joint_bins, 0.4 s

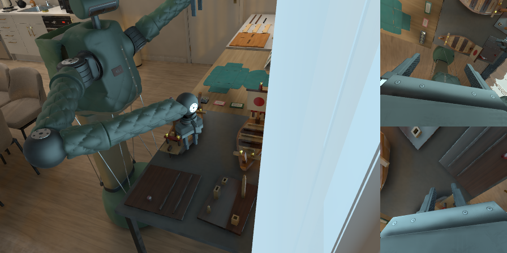R joints 91 59 -97 122 -92 83 -89, 648 -260 181, -1 3 -100, -48 -88 -2, 37. L joints 130 52 -88 119 -51 106 -99, 523 196 623, 0 0 -100, 14 -99 0, 110. Torso joints 691. Camera 1043 -1044 907, -36 73 -58, 92 39 -8

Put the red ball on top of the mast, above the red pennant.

118 164 124 141 114 122 60 86 128 128 128 128 128 128 128 255 128
